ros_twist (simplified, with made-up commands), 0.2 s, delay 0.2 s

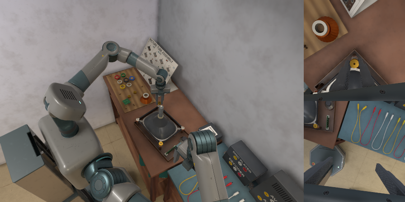R 348 -400 379, 0 0 -100, 0 -100 0, 128. L 657 124 107, 0 0 -100, 82 -57 0, 25. Base. Camera 54 -508 1144, 42 50 -76, 78 -63 2

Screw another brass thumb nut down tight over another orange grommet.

right_twist: {linear: {x: 0.000, y: -0.002, z: -0.001}, angular: {x: 0.00, y: 0.00, z: 0.00}}
right_gripper: {position: 0.128}
left_twist: {linear: {x: 0.001, y: 0.000, z: -0.015}, angular: {x: 0.00, y: 0.00, z: 0.00}}
left_gripper: {position: 0.015}
cmd_vel: {linear: {x: 0.000, y: 0.000}, angular: {z: 0.00}}
